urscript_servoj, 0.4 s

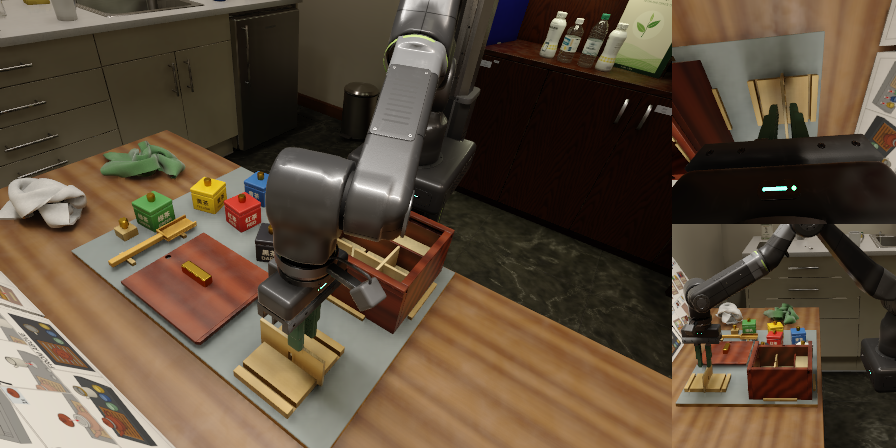R joints -15 57 59 0 64 -70, 695 99 98, 0 0 -100, 100 -10 0, 16. Torso joints 486. Base. Camera 974 274 539, -70 -36 -61, -51 86 8
servoj([-0.2564, 0.9954, 1.0212, -0.0039, 1.1200, -1.2157])
rq_move(218)
set_torso([0.486])
set_base([0.000, 0.000, 0.0000])

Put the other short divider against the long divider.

servoj([-0.2564, 1.0372, 1.0346, -0.0040, 1.0645, -1.2153])
